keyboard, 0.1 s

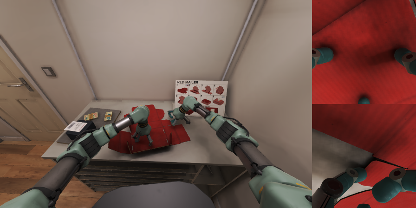R 122 611 567, -40 90 16, -89 -35 -28, 12, tips 0 -5 149, 17 9 109, -16 9 109. L -75 617 410, 1 100 0, -98 1 -21, 90, tips 0 52 147, 46 -26 147, -47 -27 146. Base. Camera 634, 0 61 79, 100 0 0

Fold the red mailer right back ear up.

R> a1 r5 j1 x1 thumb 0 2 -1 L> z5
